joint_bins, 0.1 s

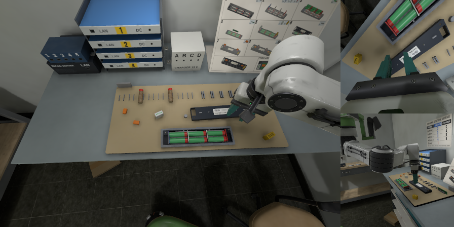R joints 50 78 -97 129 77 -93 89, 747 51 73, -1 -1 -100, 17 99 -1, 35. Torso joints 433. Base. Head 18 65. Camera 500 214 472, 40 13 -91, 31 -95 0

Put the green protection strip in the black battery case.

127 126 131 117 129 127 140 40 128 128 128 128 128 128
